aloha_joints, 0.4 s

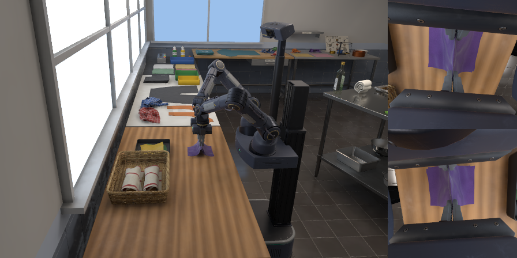R joints 0 43 34 104 -41 49 -34, 424 0 78, 0 22 -98, 100 2 1, 3. L joints 14 43 45 108 -54 64 -28, 421 92 76, 0 0 -100, -100 -1 0, 3. Torso joints 490. Base. Camera 616 1813 905, -8 -92 -39, -100 8 2
[0.238, 0.743, 0.790, 1.884, -0.947, 1.118, -0.494, 0.03, 0.003, 0.757, 0.600, 1.821, -0.710, 0.859, -0.590, 0.03, 0.490, 0.000, 0.000, 0.000]

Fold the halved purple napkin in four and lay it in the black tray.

[0.248, 0.669, 0.870, 1.828, -0.856, 1.230, -0.552, 0.02, 0.004, 0.679, 0.661, 1.770, -0.627, 0.979, -0.632, 0.03, 0.490, 0.000, 0.000, 0.000]
